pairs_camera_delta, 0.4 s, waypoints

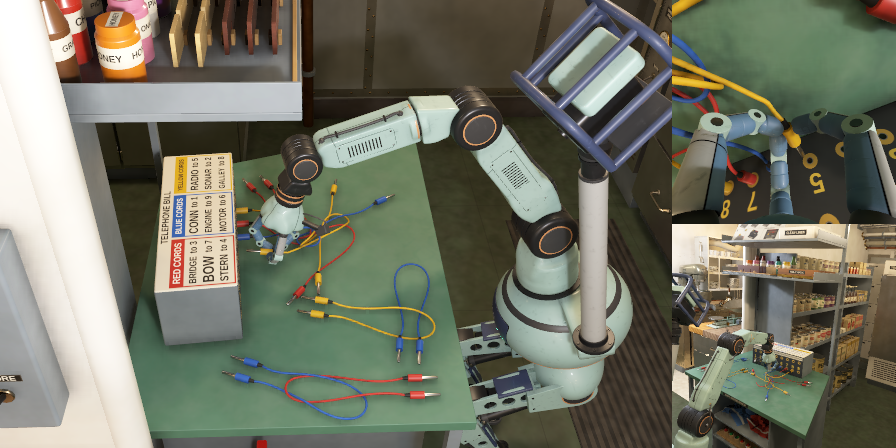R -141 64 1593, -29 76 58, -72 23 -66, 7, tips 0 -9 131, 11 10 133, -10 -1 130. Base. Camera 1112, 2 -76 -65

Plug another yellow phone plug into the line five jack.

position x=-2 y=+1 z=+0 rotation rx=+0.2 ry=-0.3 rz=+0.4 grip=-7 thumb thumb_x=+0 thumb_y=+6 thumb_z=-4 index index_x=-13 index_y=-12 index_z=-10 middle middle_x=+12 middle_y=+0 middle_z=-7 | base forward=+0 left=+0 turn_left=+0.0
